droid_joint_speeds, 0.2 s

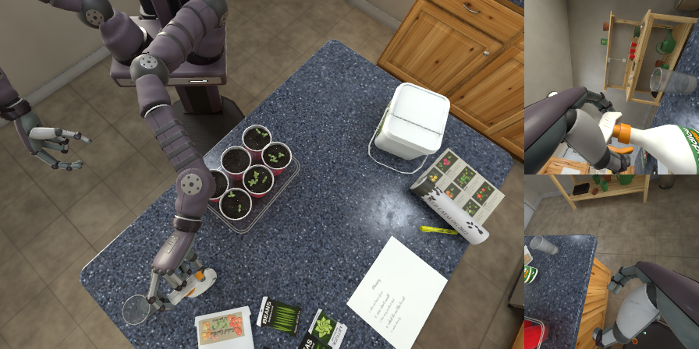R joints 68 25 68 110 143 -38 -95, 570 -172 191, 14 78 -61, 53 -58 -61, 70, tips 15 0 140, 24 85 140, 6 84 140, -9 32 70, -23 32 63. L joints -34 92 -92 65 -23 -44 45, 938 137 200, 77 23 -59, -54 73 -42, 71, tips 14 0 140, 24 -85 140, 7 -87 140, -9 -37 57, -23 -36 52. Torso joints 577. Camera 877 297 834, -32 6 -94, 6 100 4

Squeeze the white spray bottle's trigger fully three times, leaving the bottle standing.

[0.00, 0.00, 0.00, 0.00, 0.00, 0.00, 0.00, 0.39, 0.000, 0.000, 0.000, 0.000, 0.000, 0.000, 0.000, 0.000, 0.000, 0.000, 0.000, 0.000, 0.000, 0.000, 0.000, -0.17, 0.02, 0.08, -0.03, -0.12, 0.79, 0.25, 0.51, 0.000, 0.000, 0.000, 0.000, 0.000, 0.000, 0.000, 0.000, 0.000, 0.000, 0.000, 0.000, 0.000, 0.000, 0.000, 0.000]
